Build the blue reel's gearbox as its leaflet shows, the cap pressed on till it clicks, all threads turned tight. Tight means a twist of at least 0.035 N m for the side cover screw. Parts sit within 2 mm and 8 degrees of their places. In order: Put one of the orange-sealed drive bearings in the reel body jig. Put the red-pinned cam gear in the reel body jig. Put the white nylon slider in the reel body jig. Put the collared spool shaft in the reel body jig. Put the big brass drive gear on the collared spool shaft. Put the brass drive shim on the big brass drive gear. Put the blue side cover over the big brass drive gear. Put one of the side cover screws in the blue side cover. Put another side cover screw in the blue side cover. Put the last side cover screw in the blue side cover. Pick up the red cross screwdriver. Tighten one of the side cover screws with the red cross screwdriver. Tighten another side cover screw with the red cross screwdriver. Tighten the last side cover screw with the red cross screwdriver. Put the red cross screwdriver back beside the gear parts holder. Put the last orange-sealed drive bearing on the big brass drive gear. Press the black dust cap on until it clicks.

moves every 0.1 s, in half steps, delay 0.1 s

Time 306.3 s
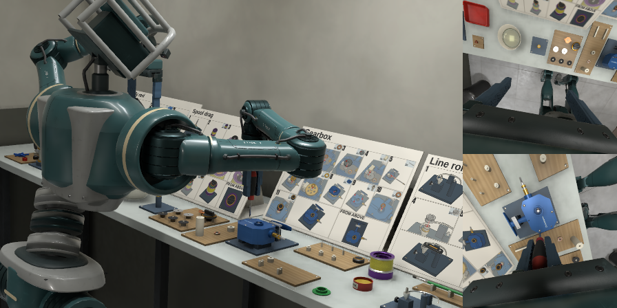C512 R519626712500600501421500439021e543584641 L441577760500600500565500424110e372549772

R501500498500386500500
R501500498500386500500
R500500500501384498500
R500500500498384499500
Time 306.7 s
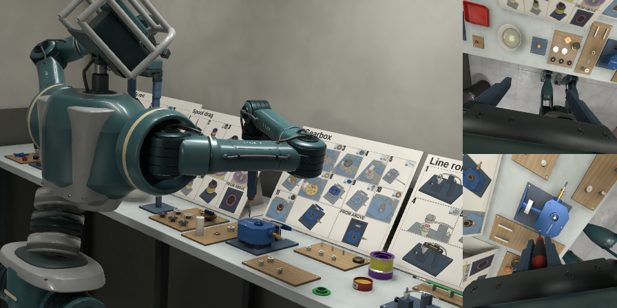C512 R519626712500600501495501400021e543584641 L441577760500600500565500424110e372549772

R500500500498386499500
R500500500500386500500
R500500500500386500500
R500500500500384500500
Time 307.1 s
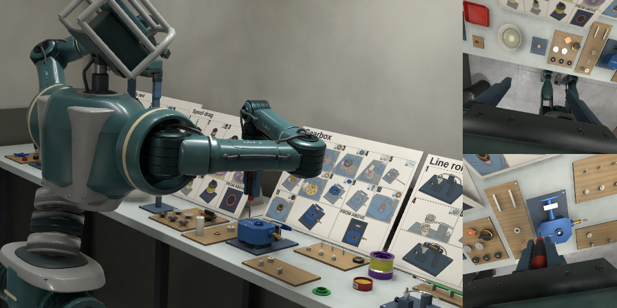C512 R519626712500600501572501431021e543584641 L441577760500600500565500424110e372549772

R500500500500392500500
R502500501501432498500
hold
hold
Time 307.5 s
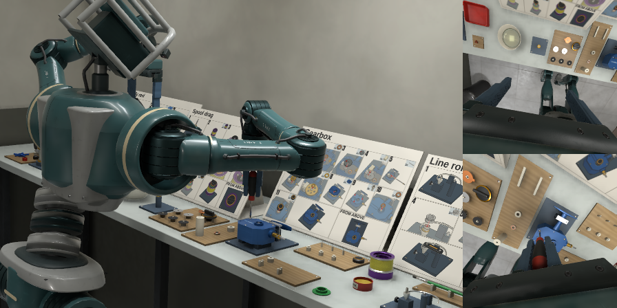C512 R519627712500600501599500486021e543584641 L441577760500600500565500424110e372549772

R500498500500500500500
hold
R500500500
R499508502
R498514504499508502500
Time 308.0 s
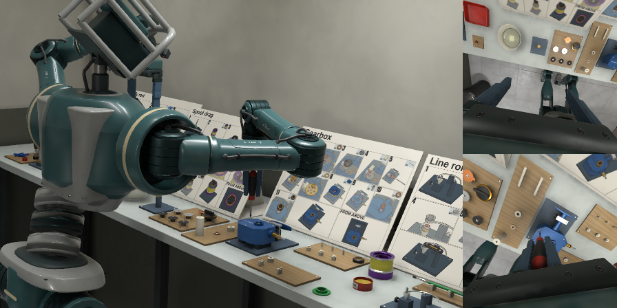C512 R519626712500600501599500487021e543584641 L441577760500600500565500424110e372549772

R499510502499546502500
R500510500499590502500
R499510497502612501500e502498496
R499510497502616501500
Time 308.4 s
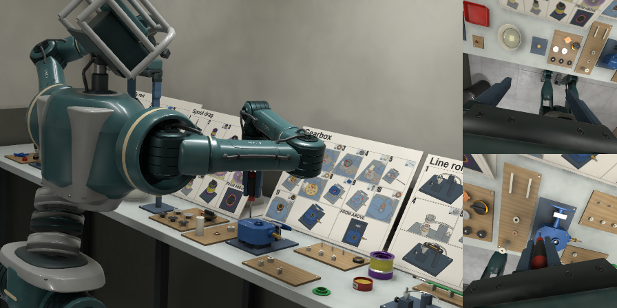C512 R519627712500600500589500455021e543584642 L441577759500600501565500424110e372549772

R499508497499616502500
R499508497499616502500
R497508496499616502500
R496508498499616502500
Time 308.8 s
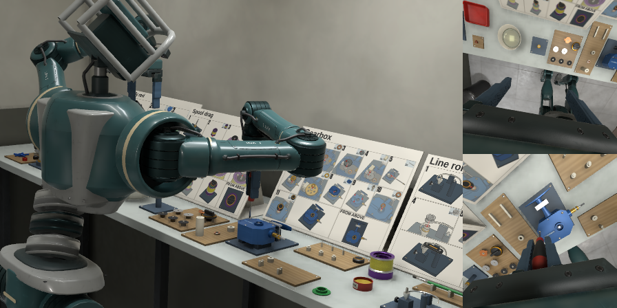C512 R519627712500600501523501403021e543584641 L441577760500600500565500424110e372550772

R496508498499616502500
R496508498499616502500
R496508498499616502500
R497508501499616502500
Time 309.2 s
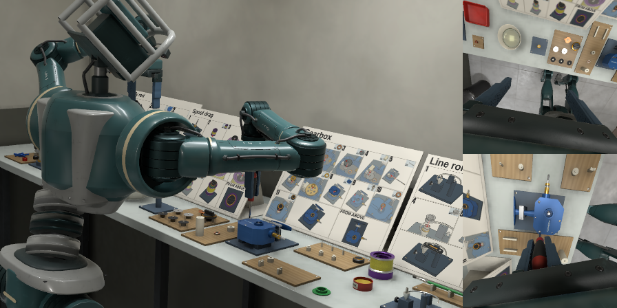C512 R519627712500600501442501419021e543584641 L441577760500600501565500424110e372550772

R497508501499616502500
R498508499501616503500
R498508499501616503500
R500508500499616502500
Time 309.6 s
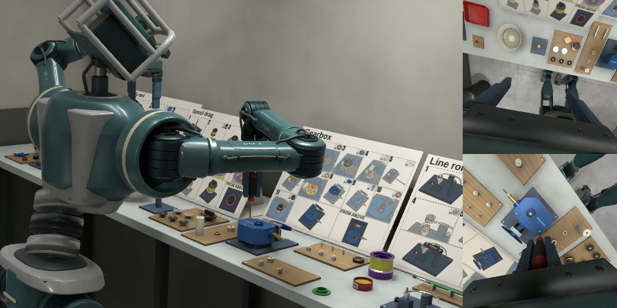C512 R519627712500600501400500491021e543584641 L441577760500600500565500424110e372550772

R499508502497616501500
R500508500499616502500
R500506500500616500500
R500506500500618500500
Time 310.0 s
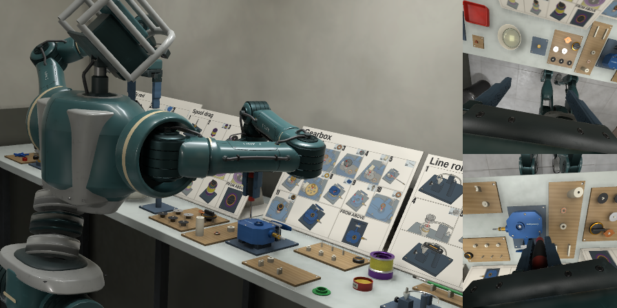C512 R519627712500600501428499570021e543585641 L441577760500600500565500424110e372550772

R500506500497616501500
R501506498499608502500
R501500498499568502500
R500496500500518500500
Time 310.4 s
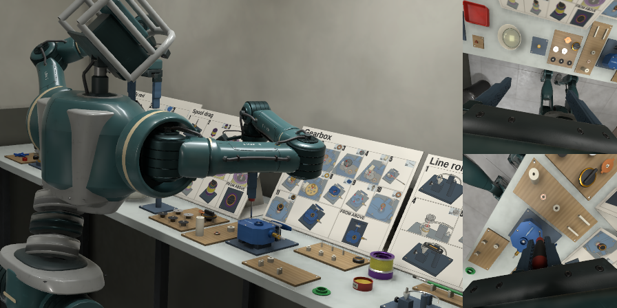C512 R519627712500600501504499600021e543585641 L441577760500600500565500424110e372550772

R501494503498458499500
R499496502500410500500
R500500500500390500500
R501500498500386500500
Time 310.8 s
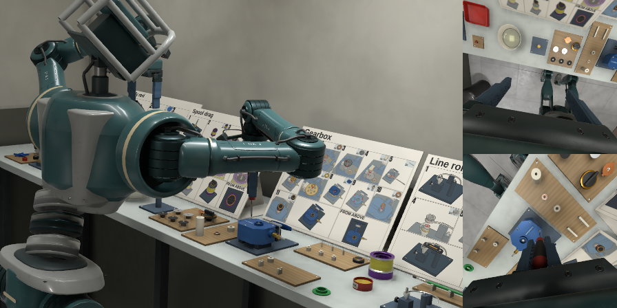C512 R519626712500600501481499598021e543584642 L441577760500600500565500424110e372550772

R498500499500386500500
R498500499501386498500
R500500500501386498500
R500500500500386500500
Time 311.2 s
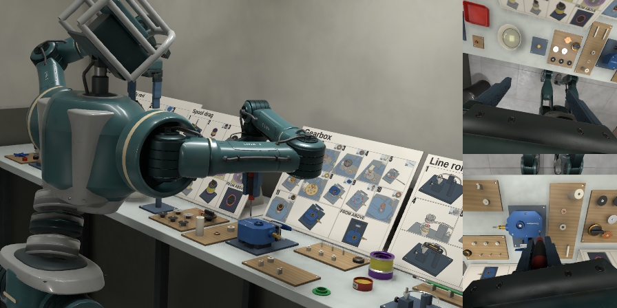C512 R518626712500600501413500550021e543585642 L441577760500600500565500424110e372550772

R500500500500386500500
R500500500500384500500
R501500498500384500500
R501500498500386500500
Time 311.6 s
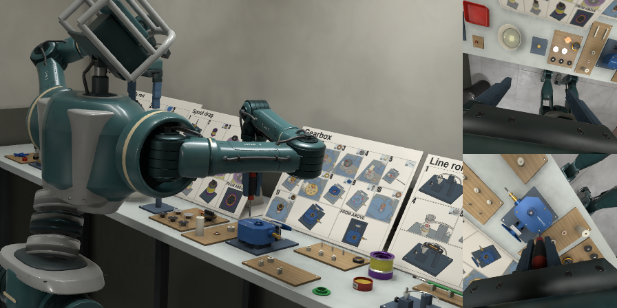C512 R519626712500600501406500467021e543585642 L441577760500600500565500424110e372550772

R500500500500386500500
R500500500500386500500
R500500500500384500500
R500500500500384500500
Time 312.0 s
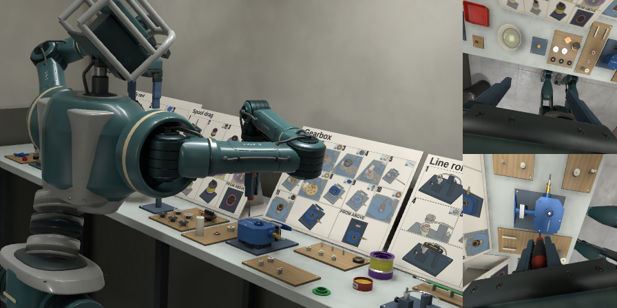C512 R519626712500600501463501407021e543585642 L441577760500600500565500424110e372550772

R500500500500386500500
R502500501500386500500e500490500
R502498501500386500500
R500498500500386500500
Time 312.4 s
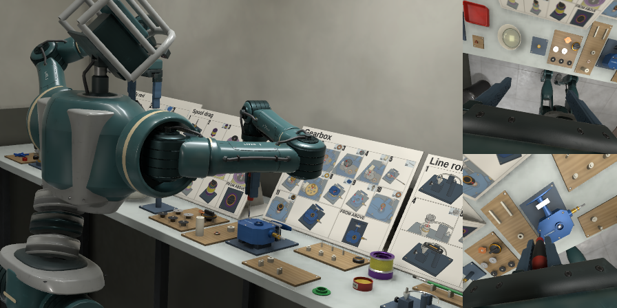C512 R519627712499600501547501412021e543584641 L441577760500600500565500424110e372550772

R500502500500384500500
R500500500501392498500
R500500500501432498500
R500500500500476500500
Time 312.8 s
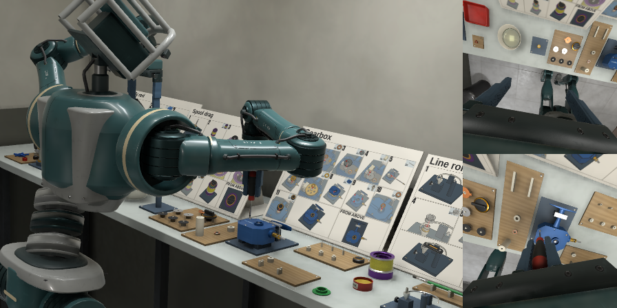C512 R519626712500600501597501476021e543584641 L441577760500600500565500424110e372550772

R500500500
R500500500500500500500
hold
R501502503
R502504505
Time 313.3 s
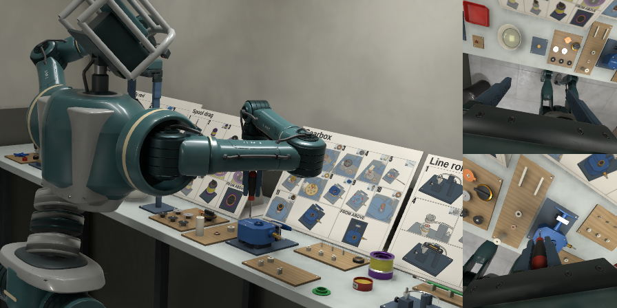C512 R519627712500600501599500487021e543584641 L441577760500600500565500424110e372550772

R500506504
R500506500
hold
hold
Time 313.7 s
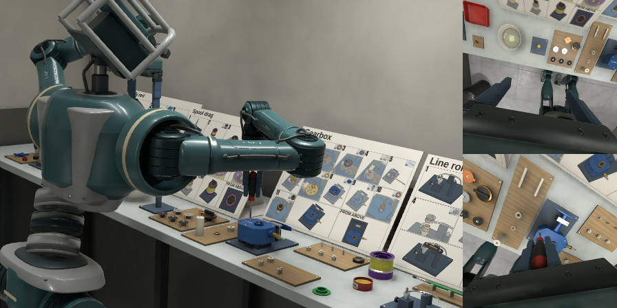C512 R519627712500600501599500487021e543584642 L441577760500600501565500424110e372550772

R499508497
R499510497
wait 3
R499510497
hold
R498510495
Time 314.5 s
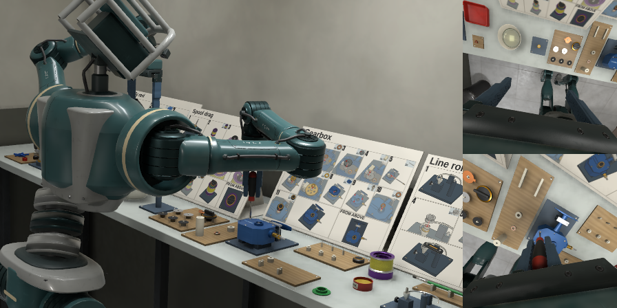C512 R519627712500600502599500487021e543584642 L441577760500600500565500424110e372550772

hold
R498510495
hold
R498510495
hold
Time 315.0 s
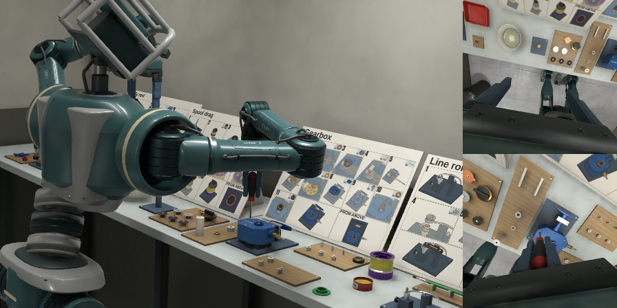C512 R519627712500600502599500487021e543584641 L441577760500600500565500424110e372550772

hold
R500502500
R500496500
hold
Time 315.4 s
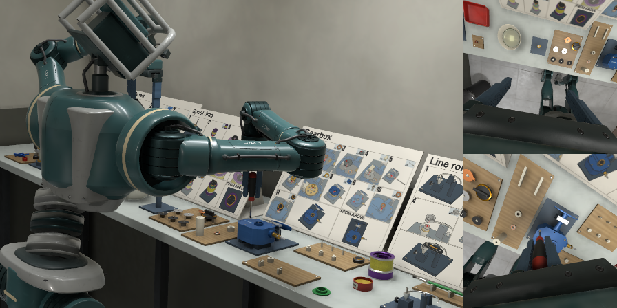C512 R519627712500600501599500487021e543584641 L441577760500600500565500424110e372550772

R500496500
hold
hold
R502502501
R502504501
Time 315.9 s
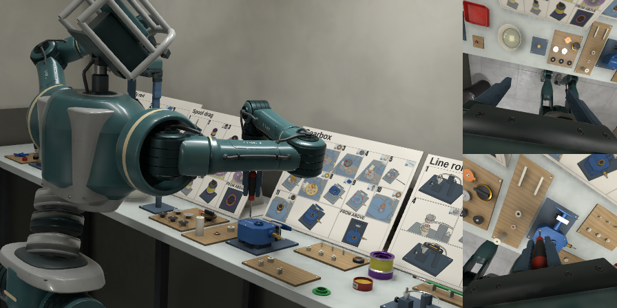C512 R519627712500600501599500487021e543584641 L441577760500600500565500424110e372550772

R500506500
R498506499500506500500
R498506499500544500500
R498506499500586500500
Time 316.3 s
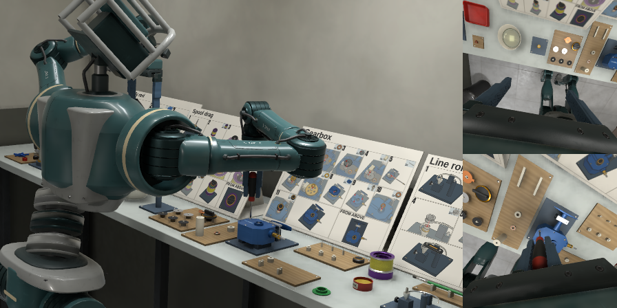C512 R519627712500600501598500481021e543584641 L441577760500600500565500424110e372550772

R498506499499606502500
R498506499499610502500
R498506499499610502500
R498506499501610503500
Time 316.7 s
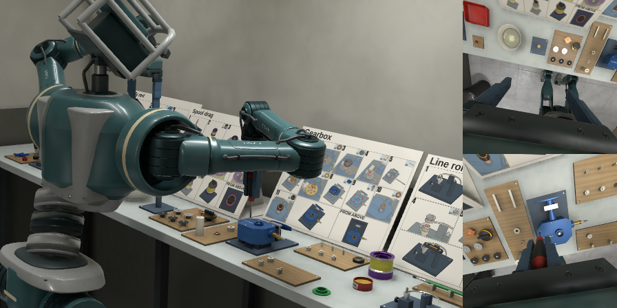C512 R519627712501600501557500418021e543584641 L441577760500600500565500424110e372550772

R500506500501610503500
R500506500499610502500
R500506500500612500500
R498506499500612500500
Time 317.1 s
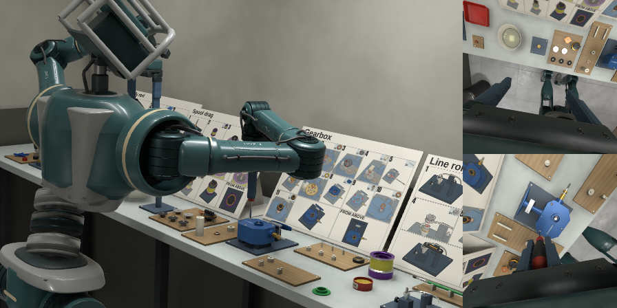C512 R519627712500600501479501402021e543585641 L441577760500600500565500424110e372550772

R500506500500610500500
R500506500499610502500
R500506500500612500500
R501506498500610500500
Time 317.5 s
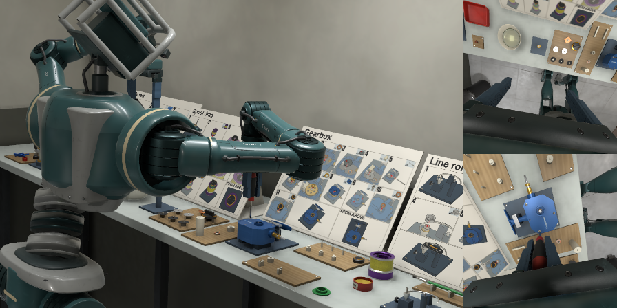C512 R519627712500600501414500449021e543585642 L441577760500600500565500424110e372550772

R501506498500610500500
R501506498500612500500
R501506498500612500500
R501506498499602502500
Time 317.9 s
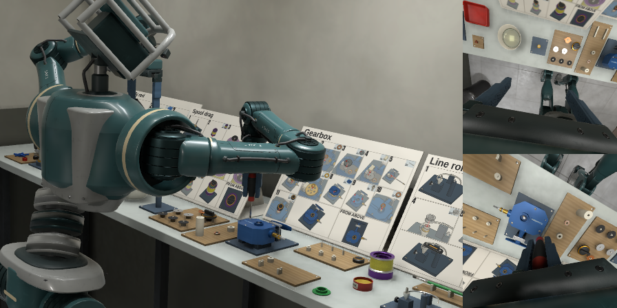C512 R519627712500600501404500528021e543586642 L441577760500600500565500424110e372550772

R501506498499564502500
R501506498498524499500
hold
hold
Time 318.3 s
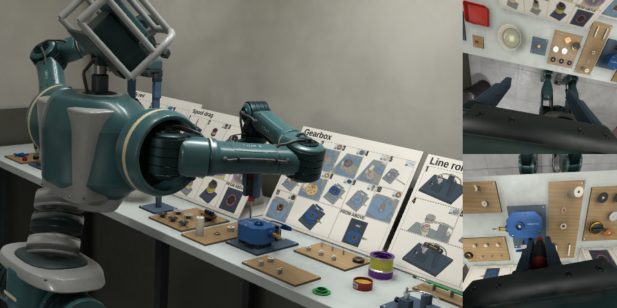C512 R519627712500600501422499562021e543586641 L441577760500600500565500424110e372550772

R499512497
R500516496499506502500
R500518496499528502500
R500518496497550501500
R499518497497560501500
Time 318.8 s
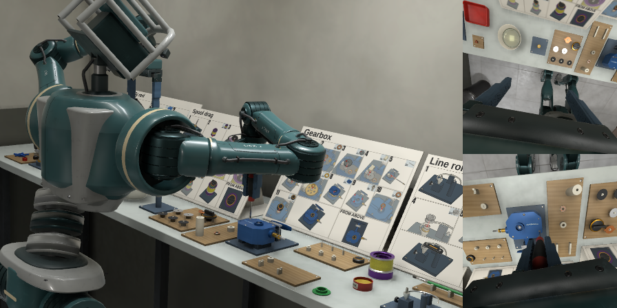C512 R519627712500600502427499569021e543587641 L441577759500600501565500424110e372550772

R499518497496564503500
R499518497496566503500
R499518497496564503500
R500518496496564503500
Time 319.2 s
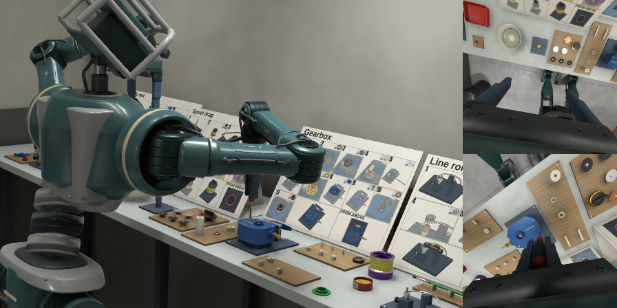C512 R519627712501600502466498594021e543587641 L441577759500600501565500424110e372550772

R500518496497566501500
R500518496497566501500
R499518497496562503500
R499518497496548503500
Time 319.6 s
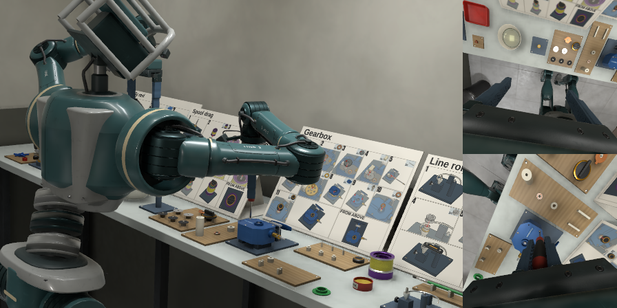C512 R519627712501600502513498599021e543588641 L441577759500600500565500424110e372550772

R499518497497532501500
R500518496499524502500
R500518496498522504500
R499518497496522503500
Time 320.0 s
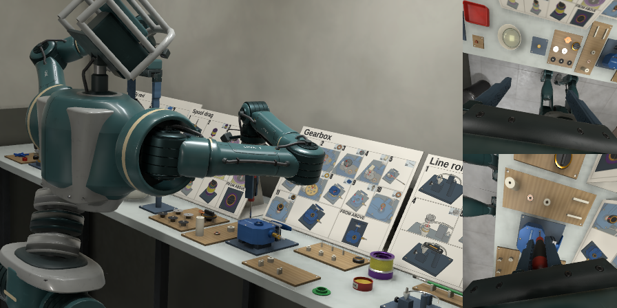C512 R519627712501600502539497592021e543588641 L441577759500600500565500424110e372550772

R502500501500494500500
hold
hold
hold
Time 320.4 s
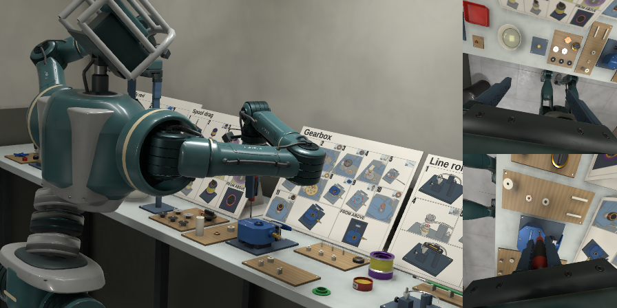C512 R519627712501600503540497592021e543588641 L441578760500600500565500424110e372550772

hold
R496488500500480500500e501472503
R487476500498458499500e501464503
R475474501498434499500e497474512 Le498494499
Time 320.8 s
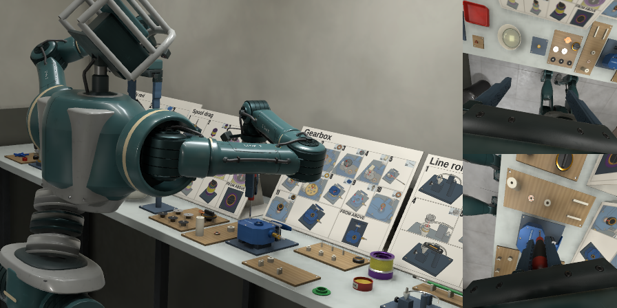C512 R518626712501600503530497595021e543586641 L441577760500600500565500424110e372550772

R463482502500414500500
R459490502500406500500
R456492503500404500500
R456496503498404499500e492484521 Le500502500
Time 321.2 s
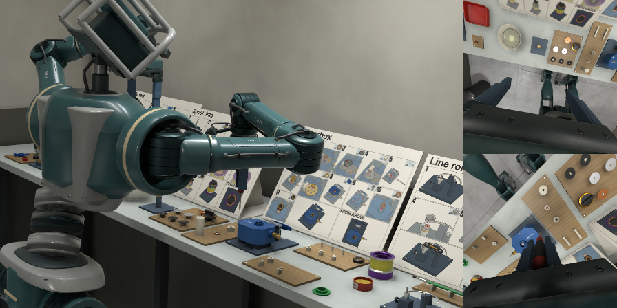C512 R510622712500600502468498595021e542582644 L441577760500600500565500424110e372549772

R456498503498404499500e493476519
R456500503500404500500e490484520 Le502504501
R454504504502404501500
R456504503500404500500
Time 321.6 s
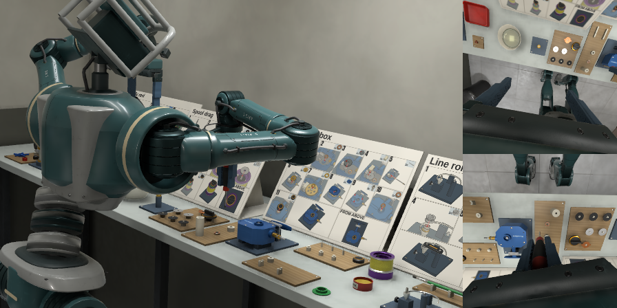C512 R501622713499600501413499549021e540579649 L441578759500600500565500424110e372549772

R456502503500404500500
R457508501500404500500
R459512502500406500500
R465514503500416500500
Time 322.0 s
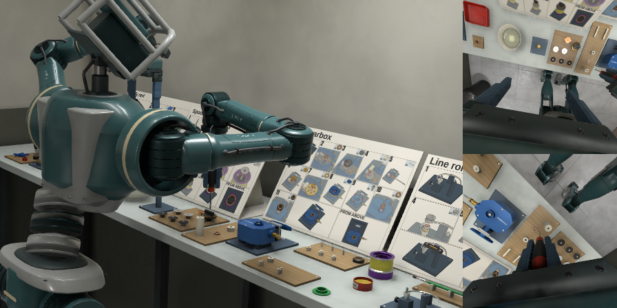C512 R491623714499600501402499480021e537580654 L441577760500600501565500424110e372550772

R472516502502430501500
R484514501502450501500
R493510501500470500500
R497506501500484500500
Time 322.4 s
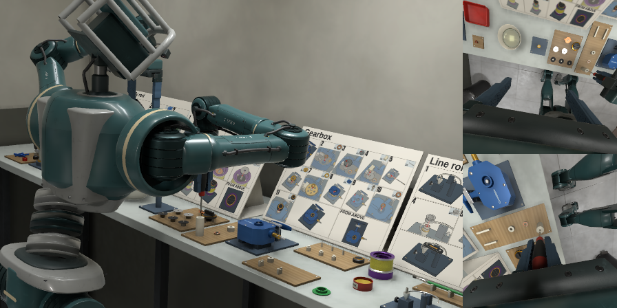C512 R486626715499600501422500438021e535582658 L441577760500600500565500424110e372550772

hold
hold
hold
R501504498
R501510498
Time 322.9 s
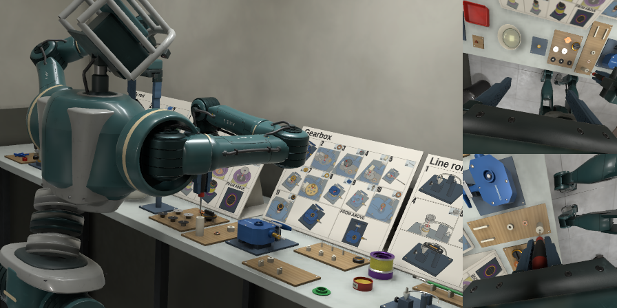C512 R486627715499600501425500434021e535583658 L441577760500600500565500424110e372550772

R500516500
R500518500
R500524500
R500528500
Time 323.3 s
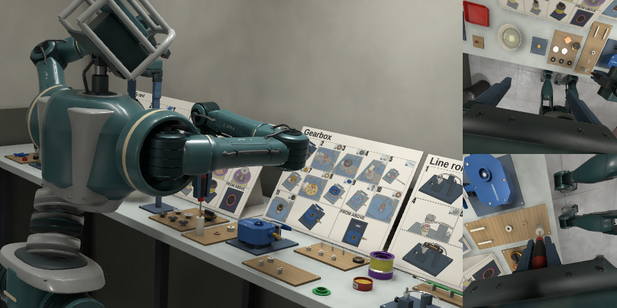C512 R486630715499600501424500434021e535584658 L441577760500600500565500424110e372550772

R500534500
R500534500
R501530498
R500524500
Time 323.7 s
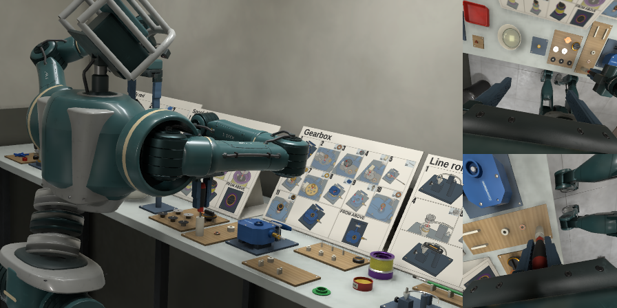C512 R486637714499600501424500434021e535588657 L441577760500600500565500424110e372550772

R500516500
R500510500
hold
hold
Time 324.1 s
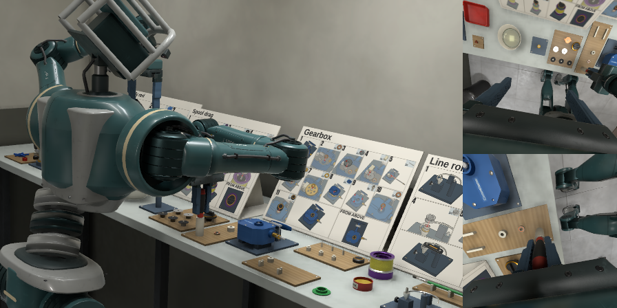C512 R486641714499600501424500434021e535590657 L441577760500600500565500424110e372550772

hold
R500500500498500499517
hold
hold
